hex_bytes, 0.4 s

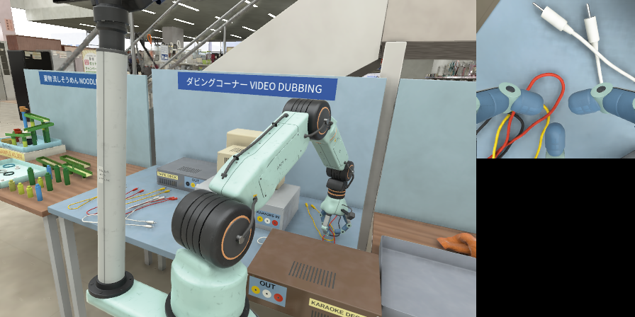R 367 564 936, -1 100 -2, -98 -1 21, 25, tips 0 -20 132, 18 10 133, -18 10 132. Base. Camera 622, 1 29 96, 100 -4 0

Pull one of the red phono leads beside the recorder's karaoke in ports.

8027E89047F17F57EDD20800800800800800800800800800800800800
